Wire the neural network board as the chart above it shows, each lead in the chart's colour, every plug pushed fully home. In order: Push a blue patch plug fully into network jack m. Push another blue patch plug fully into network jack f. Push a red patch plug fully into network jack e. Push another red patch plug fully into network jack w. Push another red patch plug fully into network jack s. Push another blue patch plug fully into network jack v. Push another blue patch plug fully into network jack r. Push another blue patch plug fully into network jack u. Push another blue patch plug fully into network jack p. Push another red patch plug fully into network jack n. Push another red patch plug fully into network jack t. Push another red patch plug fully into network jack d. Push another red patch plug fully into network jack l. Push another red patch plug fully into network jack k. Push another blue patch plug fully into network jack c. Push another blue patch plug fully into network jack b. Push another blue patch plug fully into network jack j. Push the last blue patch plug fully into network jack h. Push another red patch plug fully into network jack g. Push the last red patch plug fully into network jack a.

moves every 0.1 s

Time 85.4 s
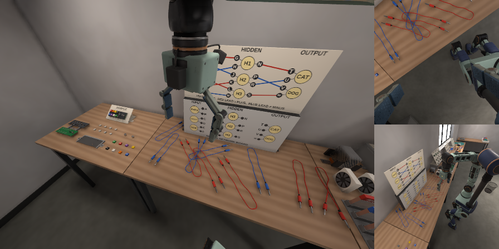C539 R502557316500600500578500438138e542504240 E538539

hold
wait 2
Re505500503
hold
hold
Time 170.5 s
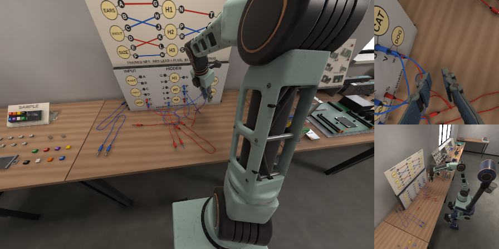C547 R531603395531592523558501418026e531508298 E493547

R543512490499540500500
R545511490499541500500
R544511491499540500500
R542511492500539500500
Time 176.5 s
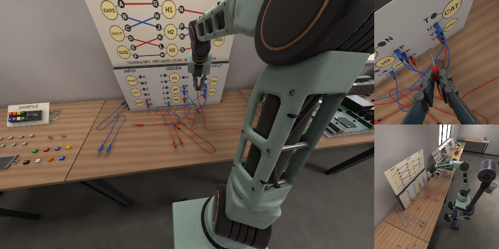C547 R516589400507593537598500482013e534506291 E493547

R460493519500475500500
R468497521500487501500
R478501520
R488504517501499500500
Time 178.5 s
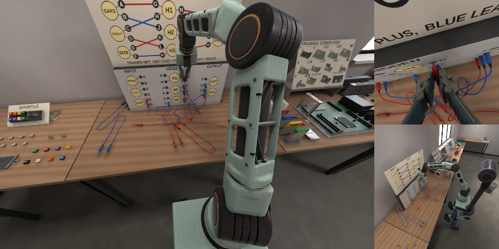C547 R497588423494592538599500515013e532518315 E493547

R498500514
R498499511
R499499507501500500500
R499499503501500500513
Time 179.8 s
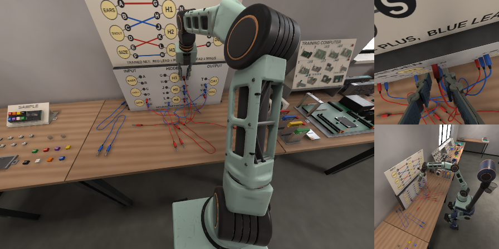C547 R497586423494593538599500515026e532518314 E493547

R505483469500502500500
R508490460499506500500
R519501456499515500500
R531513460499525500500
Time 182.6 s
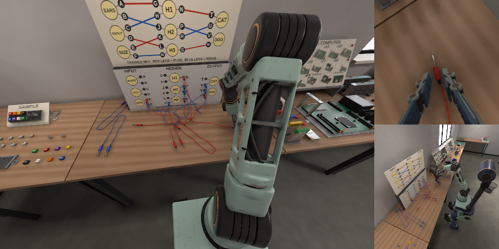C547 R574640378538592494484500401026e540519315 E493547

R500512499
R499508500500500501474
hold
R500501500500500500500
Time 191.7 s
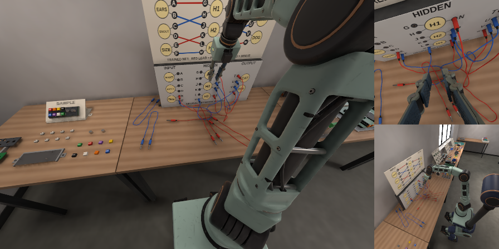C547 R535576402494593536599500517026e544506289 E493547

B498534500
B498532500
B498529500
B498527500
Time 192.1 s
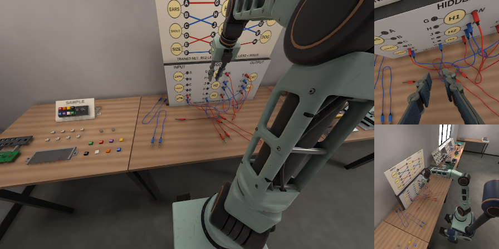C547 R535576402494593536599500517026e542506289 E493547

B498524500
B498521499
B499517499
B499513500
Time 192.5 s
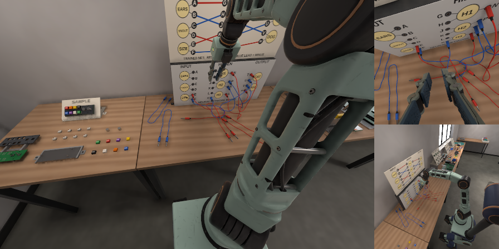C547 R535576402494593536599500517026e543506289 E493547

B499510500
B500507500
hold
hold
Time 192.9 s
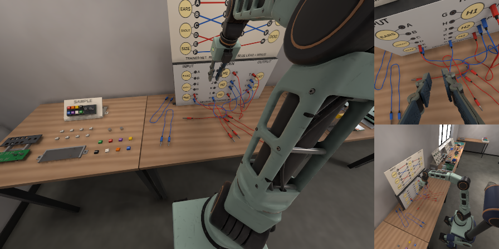C547 R535576402494593536599500517026e542506289 E493547

hold
hold
hold
R505512499500499500500
R510525498500497500500
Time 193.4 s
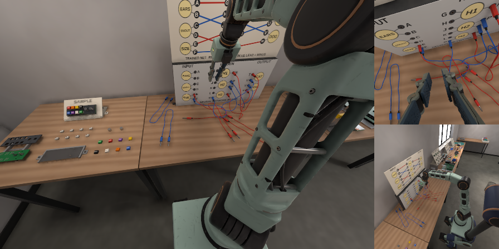C547 R536578402494593536598500517026e542506289 E493547

R517535496500492500500
R522541494501487500500
R527545493501484500500
R531547492500482500500
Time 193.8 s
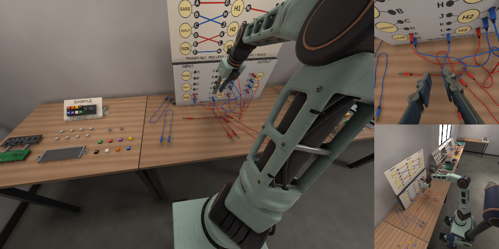C547 R545596399487593535594500535026e548507290 E493547

R533546492500481500500
R535546491501481500500
R532543492501483500500e539519509
R530544491501483500500
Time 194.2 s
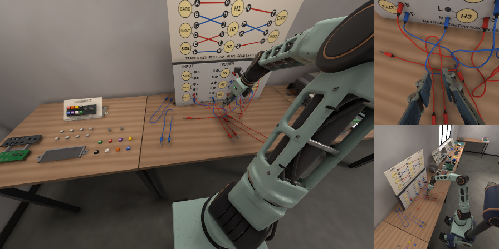C547 R560616395477593530580500560026e564514295 E493547

R524540494501486500500
R517533496500490500500
R510527497500494499500
R506522498
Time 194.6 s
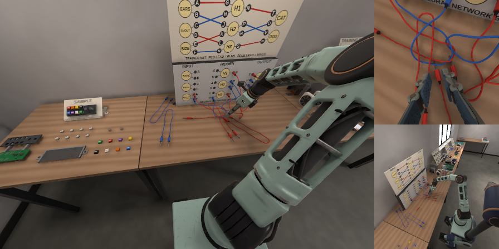C547 R568632393472592526569500572026e576523299 E493547

R502513499
R501504500500500500500
hold
hold
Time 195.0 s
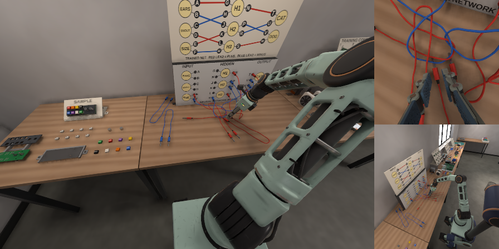C547 R569635393472592526569500573026e577524300 E493547

R499506499500500500494
R498513498500501500500
R498516499
R499516499
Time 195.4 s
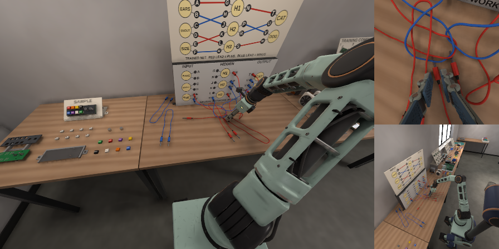C547 R568640393472592526569500572020e578526301 E493547

R500512500
R500507500500500500480
R500503500
hold
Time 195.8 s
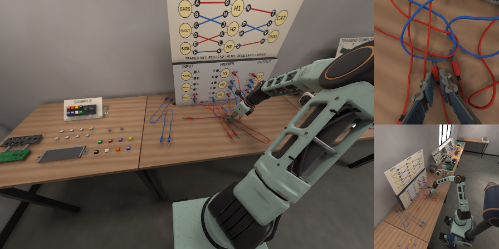C547 R568643392472592526569500572013e579527303 E493547

hold
R502501499
R508498493
R513494487
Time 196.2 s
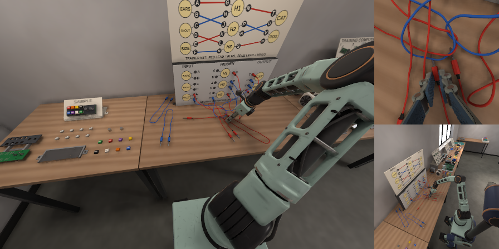C547 R569643391472592526569500572012e580527301 E493547

R510480489
R502467495500501500500
R487460505499507499500
R470461515499512500500
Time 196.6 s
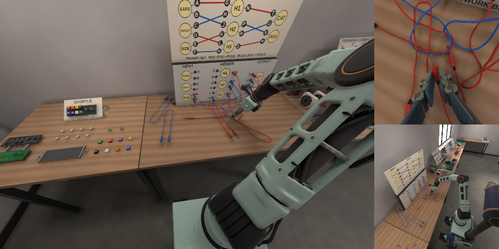C547 R570631389474592528573500569012e574520296 E493547

R458467519499515500500
R454474519500517500500
R450478518500517500500
R448481516500517500500
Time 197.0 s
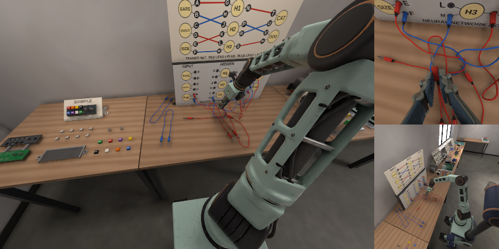C547 R553619397481593532586500551012e557512297 E493547

R449484516500517500500
R449486518501517501500
R453489521500516501500
R459492522500514500500
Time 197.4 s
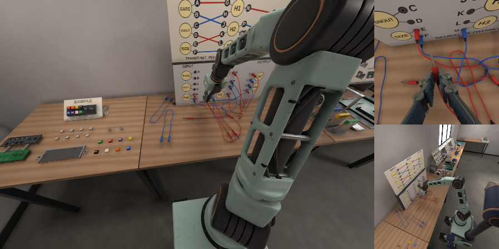C547 R528612406490593536597500525012e543510300 E493547

R467497524500510500500
R476502524501506500500
R487504522
R493504517
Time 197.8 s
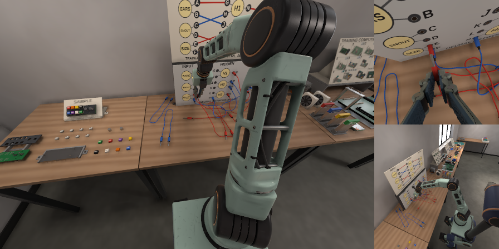C547 R517612416495593537599499515012e537515309 E493547

R498503509
hold
hold
hold
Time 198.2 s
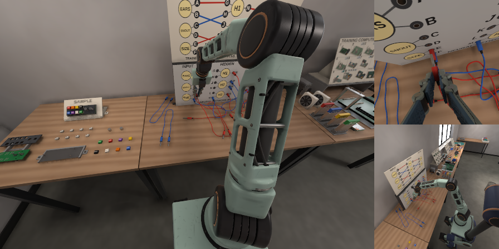C547 R516612418495592538599500515012e536516311 E493547

R498499506
R497499512501501500500
R497500513
R499500510
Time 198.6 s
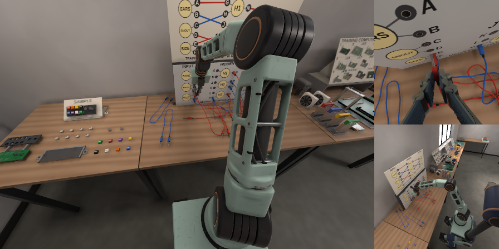C547 R515612422495592538599499514012e536518314 E493547

R499499509
R498500509
R498500510501500500500
R498500511502500501500
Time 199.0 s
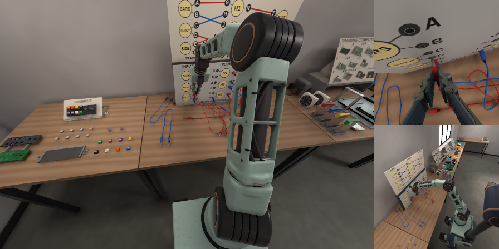C547 R515612426495592539599499514012e535520317 E493547

R498500512
R498500514502500500500
R497499513
R497499515503500501500
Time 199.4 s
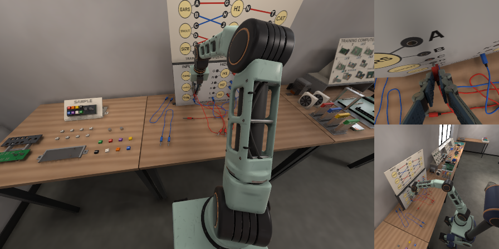C547 R514612430495592539599499514012e535522320 E493547

R497500515
R498499511
R498499507502500500500
R499499503501500500513
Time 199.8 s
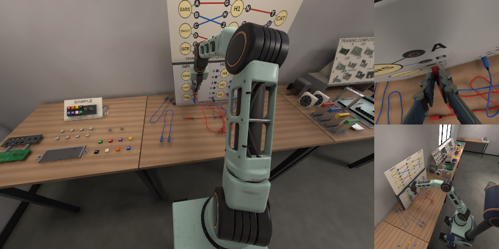C547 R514612432495592539599500514012e535524322 E493547

R499499502
R500500500500499500500
R501500498
hold
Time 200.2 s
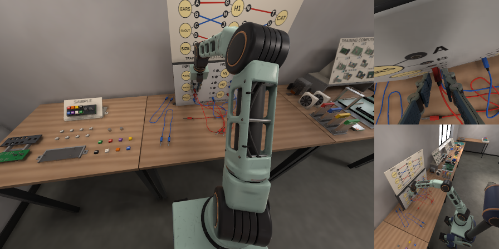C547 R514612431495592538599499515026e535523321 E493547

hold
hold
hold
hold
R501492492
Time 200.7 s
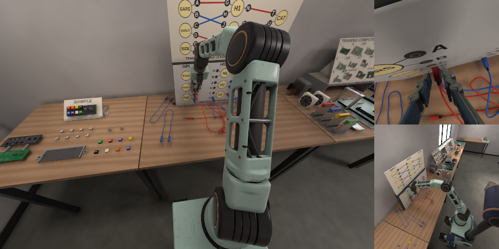C547 R514612431495592538599499515026e535523321 E493547

R502485482e506486482
R504483469
R508488459500499500500
R514495453500496500500
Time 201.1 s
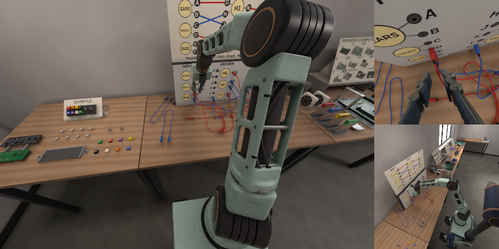C547 R517606416494592540599499516026e537514309 E493547

R523501452499493500500
R535506461498491500500
R545510472499491500500
R553513482499492500500
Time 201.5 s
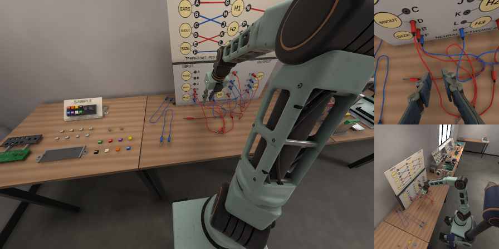C547 R534609400490592538596499528026e543508294 E493547

R555513489499492500500
R556514493498491500500
R555515495499492500500
R551518498500493500500
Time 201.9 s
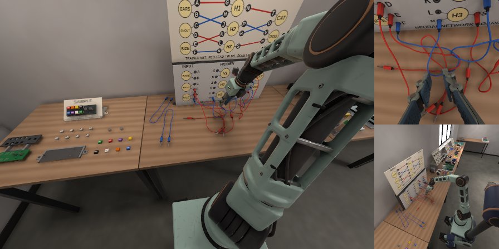C547 R558615397484592535592500540026e555510294 E493547

R547521500500493500500
R538523502500494500500
R529525504500496499500
R516523506500498499500
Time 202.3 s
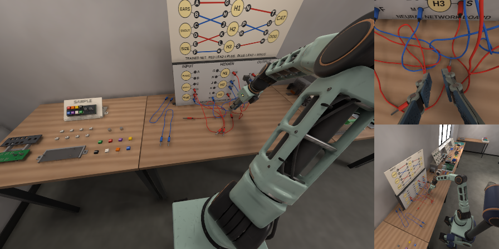C547 R573626398481592533588500548026e567518299 E493547

R508520507
R502512504
hold
hold
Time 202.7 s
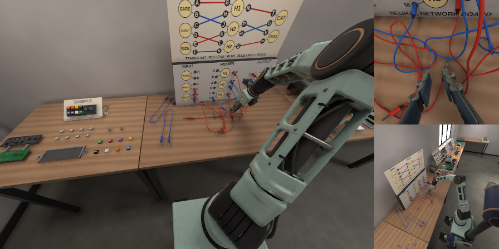C547 R574630400482592533588500548026e570521302 E493547

hold
R503505501500506500494
R505510503500512500500
R505512503500516500500
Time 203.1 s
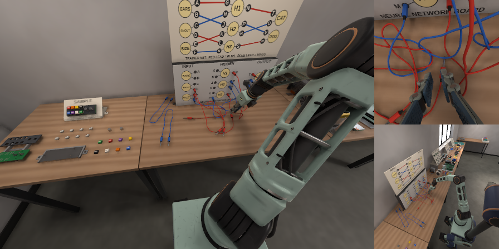C547 R575633400486592535593500537020e569521303 E493547

R504512502500518500500
R503511502500518500500
R502512501499517500500
R501514500499516499500
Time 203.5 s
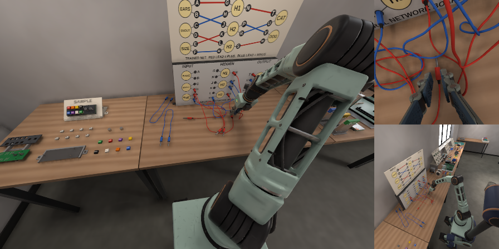C547 R576638401495593537599501511020e563520306 E493547

R501515500500514499500
R500513500500508500500
R500511500
R500506500
